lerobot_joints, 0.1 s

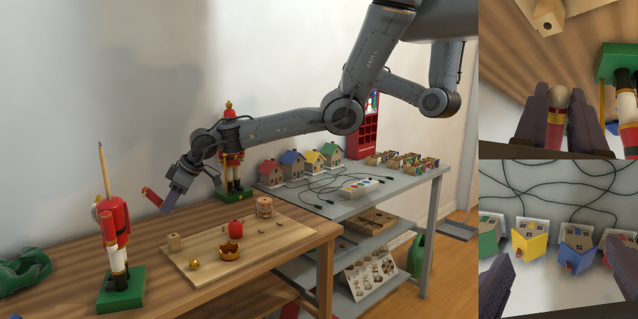R joints -8 -11 20 125 -36 -99 10, 398 -299 308, 27 -8 -96, -4 99 -9, 94. L joints 18 -2 32 70 21 -48 -14, 552 511 163, 42 35 -84, -63 77 0, 23. Torso joints 783. Base. Camera -140 1022 520, 62 -74 -27, -78 -63 -5
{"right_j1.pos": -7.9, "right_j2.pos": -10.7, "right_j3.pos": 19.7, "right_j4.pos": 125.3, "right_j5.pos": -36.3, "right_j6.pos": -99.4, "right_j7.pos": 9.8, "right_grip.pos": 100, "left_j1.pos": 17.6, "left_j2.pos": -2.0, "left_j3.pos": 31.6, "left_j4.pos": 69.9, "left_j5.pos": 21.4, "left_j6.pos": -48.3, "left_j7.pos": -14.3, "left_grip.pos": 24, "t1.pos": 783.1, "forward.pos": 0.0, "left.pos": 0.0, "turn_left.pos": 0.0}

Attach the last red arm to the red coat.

{"right_j1.pos": -7.9, "right_j2.pos": -10.7, "right_j3.pos": 19.7, "right_j4.pos": 125.3, "right_j5.pos": -36.3, "right_j6.pos": -99.5, "right_j7.pos": 9.8, "right_grip.pos": 100, "left_j1.pos": 21.8, "left_j2.pos": 1.4, "left_j3.pos": 32.5, "left_j4.pos": 62.0, "left_j5.pos": 23.4, "left_j6.pos": -39.4, "left_j7.pos": -10.4, "left_grip.pos": 0, "t1.pos": 783.1, "forward.pos": 0.2, "left.pos": 0.1, "turn_left.pos": 0.0}
